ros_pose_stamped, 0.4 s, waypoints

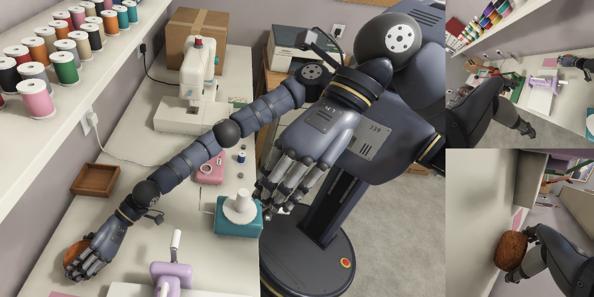R 861 -276 806, 73 -47 -50, 55 84 0, 89, tips 15 -6 124, 21 99 125, 4 97 125, -13 98 122, -28 93 108. L 568 30 1198, 0 0 -100, -100 0 0, 96, tips 15 12 123, 21 -106 124, 4 -106 125, -13 -107 122, -28 -104 102. Camera 848 154 1506, -53 -51 -68, -75 66 9
right_pose: {position: {x: 0.8610, y: -0.2758, z: 0.8064}, orientation: {x: 0.246, y: 0.830, z: -0.143, w: 0.480}}
right_gripper: {position: 0.0888}
right_thumb: {thumb_x: 0.0151, thumb_y: -0.0055, thumb_z: 0.1242}
right_index: {index_x: 0.0209, index_y: 0.0991, index_z: 0.1252}
right_middle: {middle_x: 0.0040, middle_y: 0.0974, middle_z: 0.1254}
right_ring: {ring_x: -0.0125, ring_y: 0.0981, ring_z: 0.1217}
right_little: {little_x: -0.0279, little_y: 0.0931, little_z: 0.1076}
left_pose: {position: {x: 0.5681, y: 0.0299, z: 1.1983}, orientation: {x: 0.707, y: -0.707, z: 0.000, w: 0.000}}
left_gripper: {position: 0.0960}
left_thumb: {thumb_x: 0.0151, thumb_y: 0.0120, thumb_z: 0.1231}
left_index: {index_x: 0.0211, index_y: -0.1057, index_z: 0.1242}
left_middle: {middle_x: 0.0040, middle_y: -0.1062, middle_z: 0.1253}
left_ring: {ring_x: -0.0125, ring_y: -0.1069, ring_z: 0.1215}
left_little: {little_x: -0.0281, little_y: -0.1044, little_z: 0.1022}

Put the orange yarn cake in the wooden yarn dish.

right_pose: {position: {x: 0.8610, y: -0.2757, z: 0.8064}, orientation: {x: 0.246, y: 0.830, z: -0.143, w: 0.480}}
right_gripper: {position: 0.0403}
right_thumb: {thumb_x: 0.0162, thumb_y: 0.0307, thumb_z: 0.1251}
right_index: {index_x: 0.0199, index_y: 0.0778, index_z: 0.1277}
right_middle: {middle_x: 0.0040, middle_y: 0.0887, middle_z: 0.1253}
right_ring: {ring_x: -0.0125, ring_y: 0.0947, ring_z: 0.1217}
right_little: {little_x: -0.0280, little_y: 0.0952, little_z: 0.1070}
left_pose: {position: {x: 0.5682, y: 0.0297, z: 1.1982}, orientation: {x: 0.707, y: -0.707, z: 0.000, w: 0.000}}
